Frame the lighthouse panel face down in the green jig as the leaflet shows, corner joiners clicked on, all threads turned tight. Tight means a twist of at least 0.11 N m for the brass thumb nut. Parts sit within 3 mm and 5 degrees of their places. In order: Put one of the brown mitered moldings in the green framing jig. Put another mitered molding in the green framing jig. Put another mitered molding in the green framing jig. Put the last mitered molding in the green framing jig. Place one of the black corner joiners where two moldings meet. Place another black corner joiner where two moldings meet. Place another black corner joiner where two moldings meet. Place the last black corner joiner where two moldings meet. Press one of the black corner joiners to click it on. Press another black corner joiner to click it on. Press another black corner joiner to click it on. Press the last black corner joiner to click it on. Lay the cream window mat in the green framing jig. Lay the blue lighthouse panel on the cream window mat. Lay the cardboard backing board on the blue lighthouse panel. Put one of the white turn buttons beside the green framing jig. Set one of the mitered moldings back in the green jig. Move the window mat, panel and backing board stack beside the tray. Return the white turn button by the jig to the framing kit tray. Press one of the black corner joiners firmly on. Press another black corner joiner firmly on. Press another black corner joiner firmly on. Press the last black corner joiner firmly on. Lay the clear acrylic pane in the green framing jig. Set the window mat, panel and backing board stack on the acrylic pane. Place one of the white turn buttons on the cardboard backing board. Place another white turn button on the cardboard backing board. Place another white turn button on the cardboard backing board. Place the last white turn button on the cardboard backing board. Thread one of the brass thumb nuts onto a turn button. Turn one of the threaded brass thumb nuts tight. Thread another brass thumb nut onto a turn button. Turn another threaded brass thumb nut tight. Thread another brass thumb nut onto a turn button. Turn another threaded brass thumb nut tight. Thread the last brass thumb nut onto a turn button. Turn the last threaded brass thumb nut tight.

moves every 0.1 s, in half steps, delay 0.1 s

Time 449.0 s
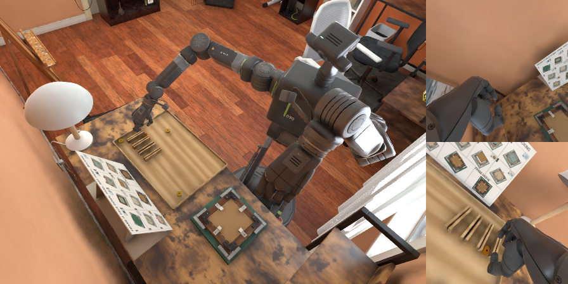C554 R429774460500600500428500430020t517522607i517572607m507543574r490540566l479539559e499682511 L541634312500600500575500566006t517468606i518438608m506457574r490459566l478461559e616636347

R502530501
hold
hold
hold
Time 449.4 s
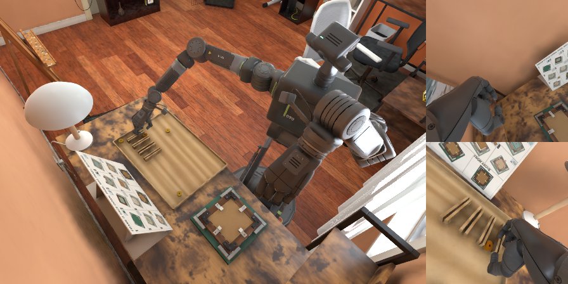C554 R429780461500600500428500430020t517522607i517572607m507543574r490540566l479539559e498683508 L540634312500600500575500566006t517468606i518438608m506457574r490459566l478461559e616636347

hold
hold
R503496497
R504494495
hold
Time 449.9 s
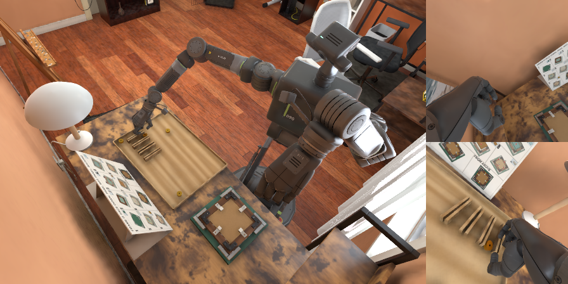C554 R429780461500600500428500430020t517522607i517572607m507543574r490540566l479539559e498683508 L540634312500600500575500566006t517468606i518438608m506457574r490459566l478461559e616636347

hold
hold
R507512495500502500500
R508528491
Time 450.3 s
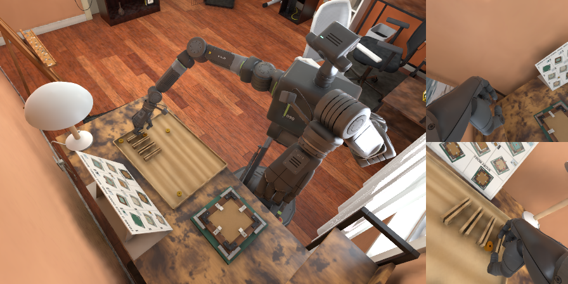C554 R429780460500600500428500430020t517522607i517572607m507543574r490540566l479539559e497683508 L540634312500600500575500566006t517468606i518438608m506457574r490459566l478461559e616636347

R507536492
R504530495
R504522498
R503514500
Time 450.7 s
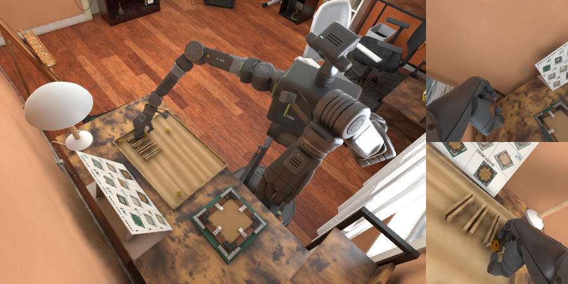C554 R429787459500600500428500431020t517522607i517572607m507543574r490540566l479539559e495685504 L540634312500600500575500566006t517468606i518438608m506457574r490459566l478461559e616636347

R503506500
hold
Rm499501501
Rt500503499i500497500
